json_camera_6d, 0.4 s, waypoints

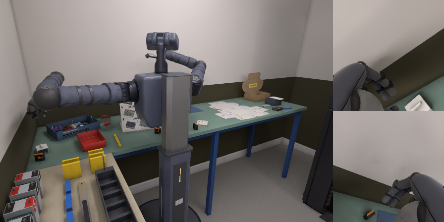R -76 -279 1573, -1 95 30, -18 -30 94, 29, tips 15 25 124, 24 69 125, 7 69 125, -10 40 66, -21 39 60. L -673 27 1019, -1 95 31, 86 -15 49, 15, tips 15 -32 124, 23 -62 125, 6 -62 125, -10 -40 66, -21 -39 59. Base. Camera 547, 1 -95 -31
{"right": {"position": [-0.076, -0.279, 1.573], "rotation": [-0.983, 0.044, -0.179, -0.184, -0.302, 0.935], "gripper": 0.029, "thumb": [0.015, 0.025, 0.124], "index": [0.024, 0.069, 0.125], "middle": [0.007, 0.069, 0.125], "ring": [-0.010, 0.040, 0.066], "little": [-0.021, 0.039, 0.060]}, "left": {"position": [-0.673, 0.027, 1.019], "rotation": [-0.510, -0.277, 0.815, 0.860, -0.149, 0.488], "gripper": 0.015, "thumb": [0.015, -0.032, 0.124], "index": [0.023, -0.062, 0.125], "middle": [0.006, -0.062, 0.125], "ring": [-0.010, -0.040, 0.066], "little": [-0.021, -0.039, 0.059]}, "base": [0.000, 0.000, 0.000]}

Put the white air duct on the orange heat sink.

{"right": {"position": [-0.077, -0.279, 1.573], "rotation": [-0.983, 0.044, -0.177, -0.182, -0.302, 0.936], "gripper": 0.029, "thumb": [0.016, 0.025, 0.124], "index": [0.024, 0.069, 0.125], "middle": [0.007, 0.069, 0.125], "ring": [-0.010, 0.041, 0.066], "little": [-0.021, 0.039, 0.060]}, "left": {"position": [-0.688, 0.148, 1.041], "rotation": [-0.637, -0.239, 0.732, 0.771, -0.195, 0.607], "gripper": 0.015, "thumb": [0.015, -0.032, 0.124], "index": [0.024, -0.062, 0.125], "middle": [0.007, -0.062, 0.125], "ring": [-0.010, -0.040, 0.066], "little": [-0.021, -0.039, 0.060]}, "base": [0.000, 0.000, 0.000]}
